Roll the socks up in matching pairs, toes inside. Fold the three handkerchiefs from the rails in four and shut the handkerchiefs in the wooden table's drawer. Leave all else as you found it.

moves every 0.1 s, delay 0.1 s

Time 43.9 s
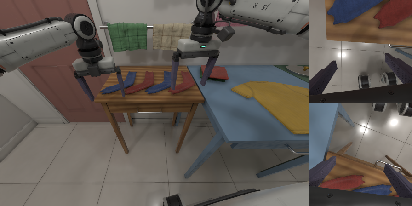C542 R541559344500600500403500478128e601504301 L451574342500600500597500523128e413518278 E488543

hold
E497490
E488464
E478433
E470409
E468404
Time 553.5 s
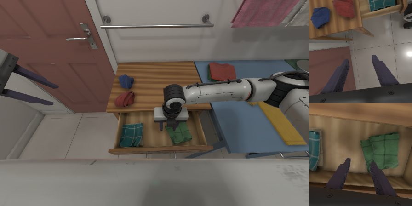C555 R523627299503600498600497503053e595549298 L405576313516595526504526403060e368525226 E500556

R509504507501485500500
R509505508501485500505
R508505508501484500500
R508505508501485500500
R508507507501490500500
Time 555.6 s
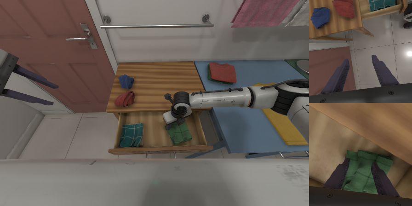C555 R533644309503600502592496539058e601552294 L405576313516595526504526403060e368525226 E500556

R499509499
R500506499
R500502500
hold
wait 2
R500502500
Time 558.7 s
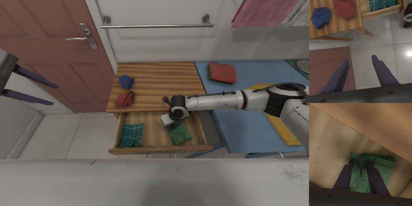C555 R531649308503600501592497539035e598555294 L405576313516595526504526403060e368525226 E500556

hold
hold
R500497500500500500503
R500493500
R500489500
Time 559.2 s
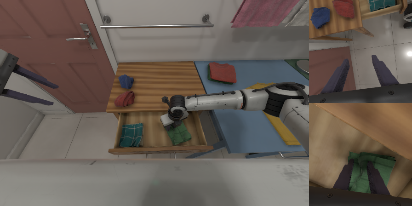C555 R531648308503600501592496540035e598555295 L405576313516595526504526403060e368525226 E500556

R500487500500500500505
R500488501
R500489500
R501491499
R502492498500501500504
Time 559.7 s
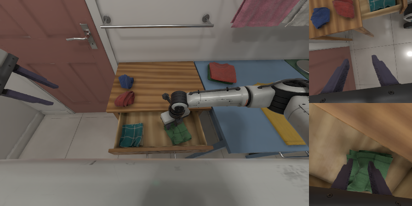C555 R531641308503600501592497540040e599552295 L405576313516595526504526403060e368525226 E500556

R503493495
R504494491
R506495489
R507496488500500500504
R506498489
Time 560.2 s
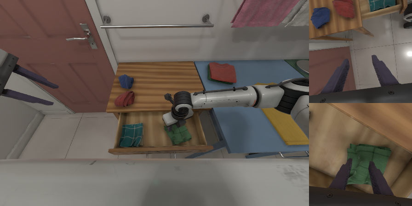C555 R533638304503600501592496539044e602551294 L405576313516595526504526403060e368525226 E500556

R504499490
R503499494
hold
hold
hold
R498503500500499500495
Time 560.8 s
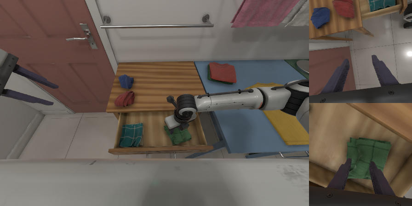C555 R535637300503600501592497539048e605550293 L405576313516595526504526403060e368525226 E500556

R497507500499499501500
R497509500499500502493
R497509501500500502500
R498509501500500501493
R499510500499500501500
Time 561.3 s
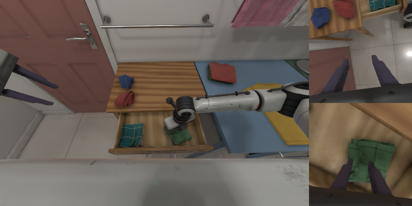C555 R533641300501600500592499540034e604552292 L405576313516595526504526403060e368525226 E500556

R500510500
R500509500
R500508500
R500508500
hold
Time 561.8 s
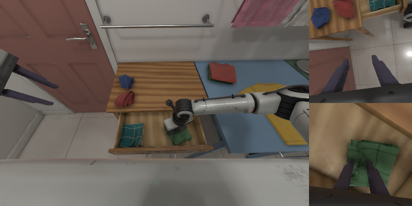C555 R533646300500600499592500539034e604555292 L405576313516595526504526403060e368525226 E500556

R500501500
hold
hold
R500500500501500500493
hold
hold
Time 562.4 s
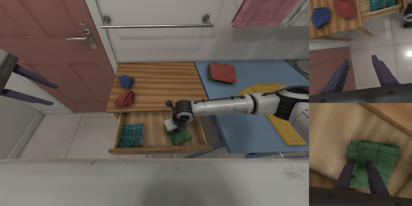C555 R533647300500600500592499539034e604555292 L405576313516595526504526403060e368525226 E500556

R500500500499500500493
hold
hold
hold
R500500500501500500493
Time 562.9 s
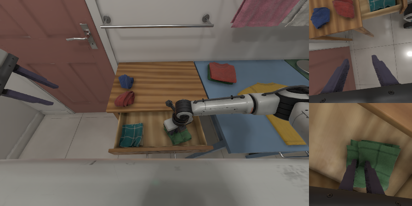C555 R533647300500600500592500539022e603555292 L405576313516595526504526403060e368525226 E500556

hold
R500500500500500500494
R500500500
hold
hold
R500500500500500500497
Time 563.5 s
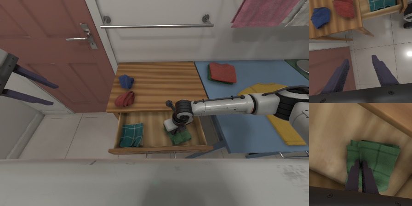C555 R533647300500600500592500539008e604555292 L405576313516595526504526403060e368525226 E500556

hold
R500500500500500500497
hold
hold
R500500500500500500504
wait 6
R500497499
R499495499
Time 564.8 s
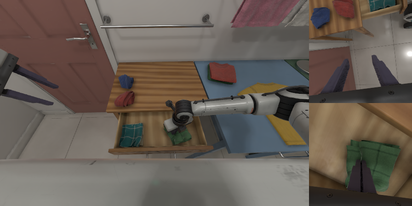C555 R533647300500600500592500539002e604555292 L405576313516595526504526403060e368525226 E500556

R498494499
R498494498
R497496498
R496499498
R495500498
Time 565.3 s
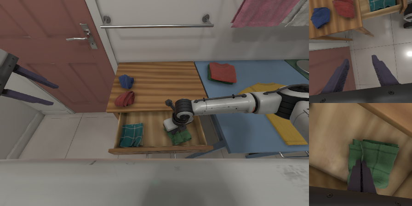C555 R532644300500600500592500539002e603554292 L405576313516595526504526403060e368525226 E500556

R495500497
R494500497
R493500496
R493500497
R494500497
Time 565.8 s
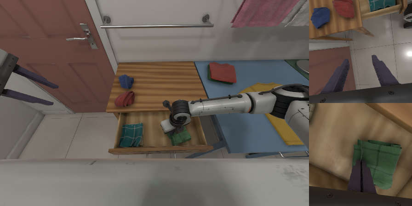C555 R529644298500600500592500539002e601555293 L405576313516595526504526403060e368525226 E500556

hold
hold
R500500500
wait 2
R501502501
R502503501
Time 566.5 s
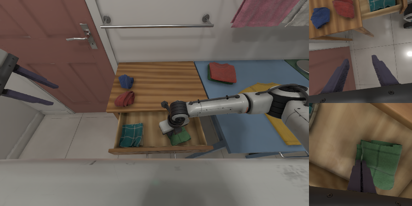C555 R528644297500600500592500540002e599556294 L405576313516595526504526403060e368525226 E500556

R502504501499500501500
R502504501
R502504501
R502503501
R501502501
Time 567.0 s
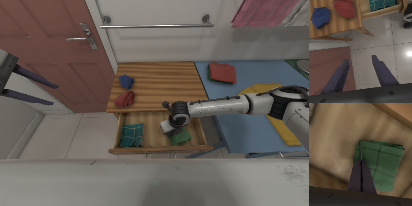C555 R529646298499600499592501539002e600556293 L405576313516595526504526403060e368525226 E500556

hold
hold
hold
R500500500500500500510
R500500500500500500508
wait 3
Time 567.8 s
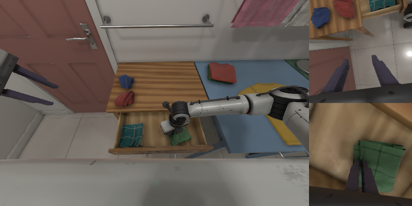C555 R529647298499600499592501539010e601557293 L405576313516595526504526403060e368525226 E500556

hold
R499500499500500500506
R497500499
R496500499500500500512
R497500499
R497500498
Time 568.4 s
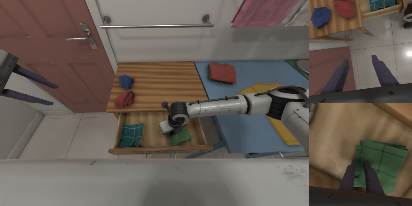C555 R528647298499600499592501540022e600557293 L405576313516595526504526403060e368525226 E500556

R497500498
R497500499
hold
hold
hold
R500497499
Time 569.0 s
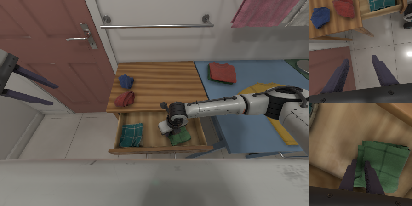C555 R526647297499600499592501539022e599557293 L405576313516595526504526403060e368525226 E500556

R499493499
R498491499501500500500
R497492499
R495493500500500501500
R494494501499500502500
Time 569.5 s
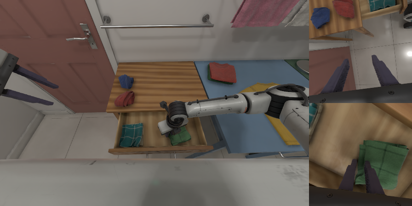C555 R525643297499600500592501539022e599556294 L405576313516595526504526403060e368525226 E500556

R493496502498500504500
R493497504498500505500
R492498505498500505500
R491498507498500505500
R492499508498500504500
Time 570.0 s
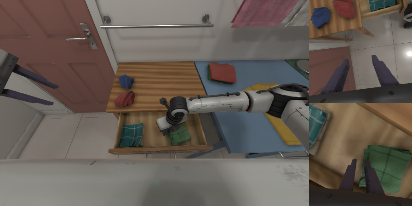C555 R521641298492600497591509539022e599556294 L405576313516595526504526403060e368525226 E500556

R493499507499500504500
R496499504
hold
hold
R499503500499499500500
R498506499499497500500
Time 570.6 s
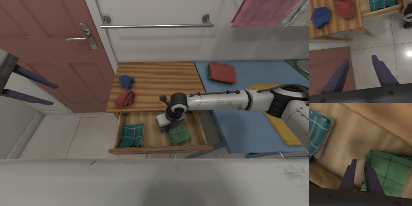C555 R519641301487599495591514539022e600556293 L405576313516595526504526403060e368525226 E500556

R497508498499496500500
R498508499500495500500
R499509499
R500509499
R500508500
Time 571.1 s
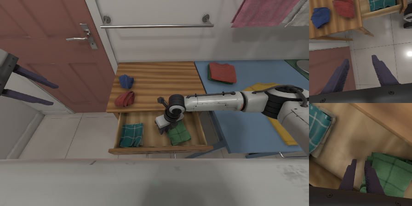C555 R518644300488599493588514545022e598557294 L405576313516595526504526403060e368525226 E500556

R500507500
R500504500
hold
hold
hold
R500502500
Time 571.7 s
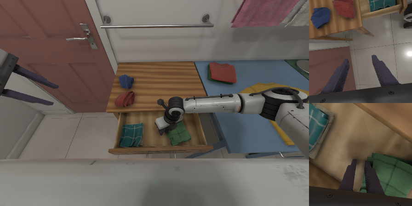C555 R518648300488599494588514545022e597559293 L405576313516595526504526403060e368525226 E500556

R500503500
R500503500
hold
hold
R501501500
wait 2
R500501502
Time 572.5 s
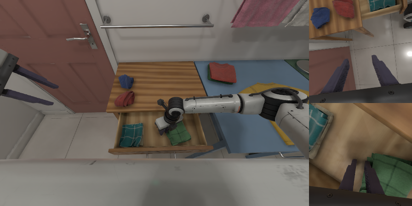C555 R518648300488599494588514545021e597559293 L405576313516595526504526403060e368525226 E500556

R500501503
R500500504
R500501505
R499501505
R499501505
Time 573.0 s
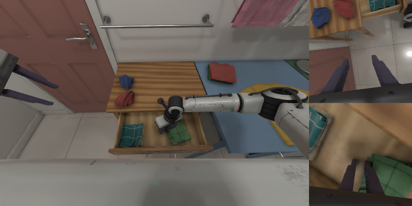C555 R518648302488599493588514545022e597559293 L405576313516595526504526403060e368525226 E500556

R500501505
R500501504
hold
hold
hold
R500498500
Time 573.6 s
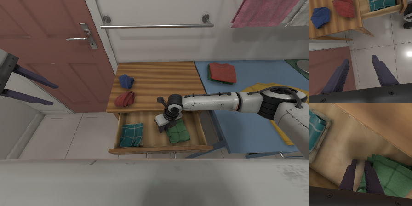C555 R518648304488599494588514545022e596559294 L405576313516595526504526403060e368525226 E500556

R500495500
R500491501
R500488500500500500503
R500486500
R500487500500501500500
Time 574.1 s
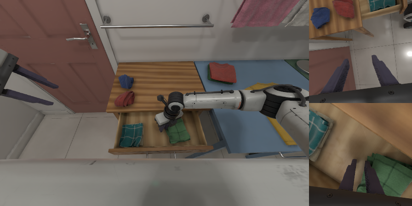C555 R518644304488599494588514545022e597557294 L405576313516595526504526403060e368525226 E500556

R500491500499505500500
R500496501499510500500
R500499501499514499500
R500500500499516499503
R500499500500517499500
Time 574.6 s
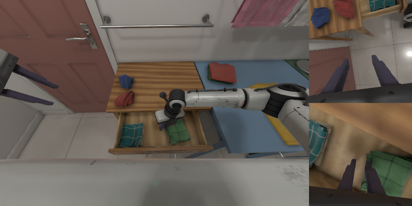C555 R518641304487599494595514529028e598556294 L405576313516595526504526403060e368525226 E500556

R500499501500517499500
R500500500499517499500
R500500501499517499500
R501499501499517499500
R501499501499516499503
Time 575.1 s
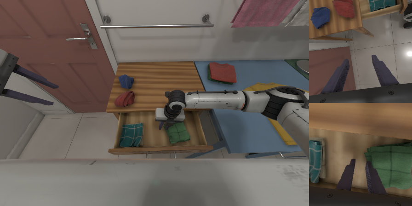C555 R518640305488599497599512497028e598558293 L405576313516595526504526403060e368525226 E500556

R501500501500516499500
R500500501500517499504
R501500501499517499500
R501499501499516499500
R501500501499517499500
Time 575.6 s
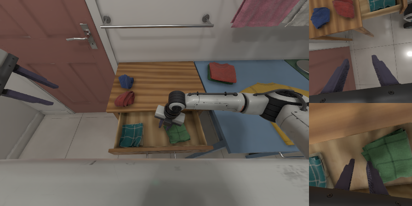C555 R518640305489599500593510466032e599560292 L405576313516595526504526403060e368525226 E500556

R501500501500517499503
R501500501500516499500
R501499501499516499500
R501500501499517499500
R501500501500517499500
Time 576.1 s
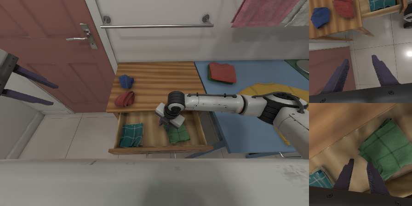C555 R519640306491600502578508438035e598562291 L405576313516595526504526403060e368525226 E500556

R501500501500517499500e499501500
R502499502499517499503
R502500502499517499500
R502500501499516499504
R502500501499516499500
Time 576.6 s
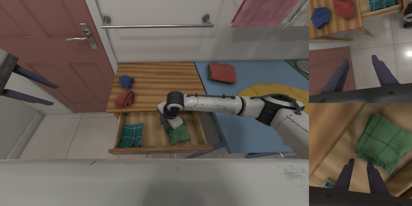C555 R520640306494600503554506416035e597564291 L405576313516595526504526403060e368525226 E500556

R502500502500517499506
R501500502500517500500
R502500501499516500500
R503500501499517499500
R502500501499517499500
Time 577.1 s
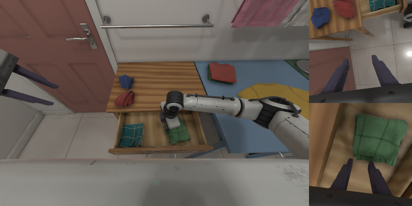C555 R521640307496600503525504403041e597566290 L405576313516595526504526403060e368525226 E500556

R501500501499516499500
R502500502500517499503
R502500502500517499500
R502500501499516499504
R502500502499514499500
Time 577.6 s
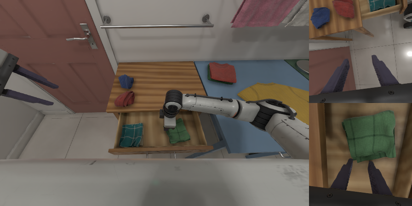C555 R522640308499600503493503400041e596568289 L405576313516595526504526403060e368525226 E500556

R502500502500512499500
R501500501500509499500
R501500500500507500500
hold
R500500500
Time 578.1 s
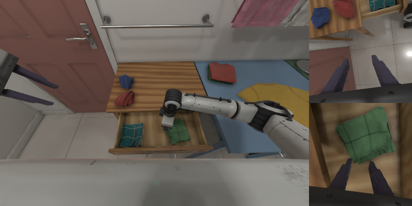C555 R523640309500600503474503403045e595570288 L405576313516595526504526403060e368525226 E500556

hold
hold
R500503501500501500500
R500507501500502500500
R500509501500503500500
R500510501500503499500
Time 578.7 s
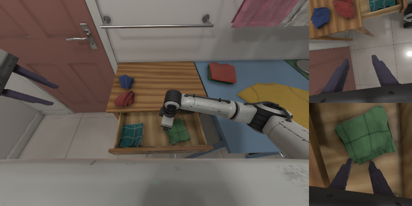C555 R523642309500600502472502404045e595571288 L405576313516595526504526403060e368525226 E500556

R499510501500503499500
R499510501500503500500
R500509501500503500500
R500507501500502500500
R500504501
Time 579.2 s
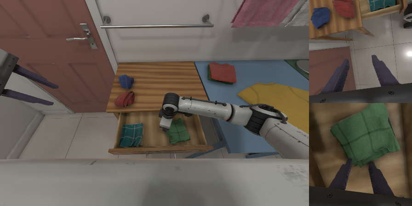C555 R522647310501600502467503406045e593573287 L405576313516595526504526403060e368525226 E500556

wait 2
R500500500
R500502500
R500504500
R500504500
hold
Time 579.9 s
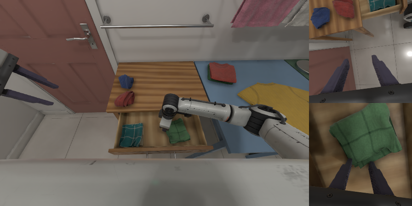C555 R522648310501600502467503406045e593574286 L405576313516595526504526403060e368525226 E500556

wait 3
R500501500
hold
R500500500500501500496
R500500500
R500501500
hold
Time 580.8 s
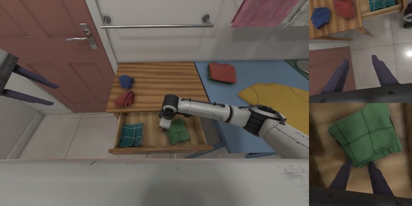C555 R522649310501600502466503406041e593574286 L405576313516595526504526403060e368525226 E500556

R500501500500500500497
R500501500500500500497
R501501501500500500496
R501500502
R501501502500500500496
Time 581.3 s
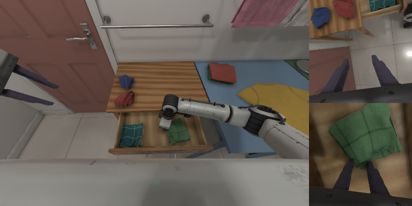C555 R522649310501600502466502406034e593574286 L405576313516595526504526403060e368525226 E500556

R501501502
R501500502
R501500503
hold
R500501501
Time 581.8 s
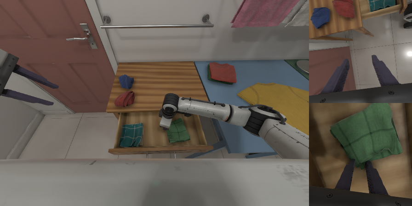C555 R523649311501600502466502406030e593574286 L405576313516595526504526403060e368525226 E500556

hold
hold
R500496500
R500491500
R500486500
R500483499
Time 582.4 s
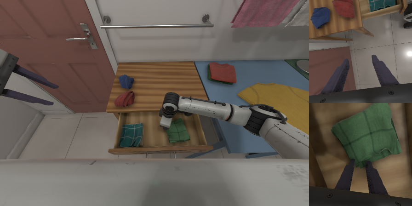C555 R523647311501600502466502406030e593573286 L405576313516595526504526403060e368525226 E500556

R500483498500499500500
R500484497499497500500
R499484495498495500500
R498485493497493500500
R497486491497492501500
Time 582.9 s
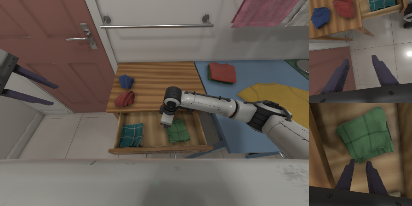C555 R523638310501600501470501405030e594570288 L405576313516595526504526403060e368525226 E500556

R496486489497492501500
R496486487498493500500
R495487485498493500497
R494489483497492501500
R494490483497492501500
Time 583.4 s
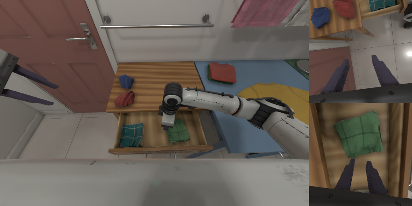C555 R521630303500600497484497401030e594568290 L405576313516595526504526403060e368525226 E500556

R495492486498494500500
R496494489498496500500
R499497494
R500499498
hold
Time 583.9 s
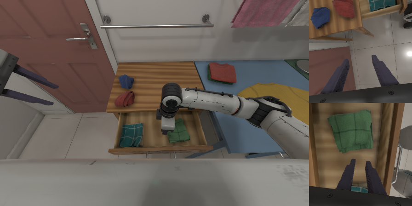C555 R519627297500600493494493400027e593567291 L405576313516595526504526403060e368525226 E500556

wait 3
R499498497
R499495493499499500500
R498493489498498500500
R498491486498498500497
R497491483497498500500
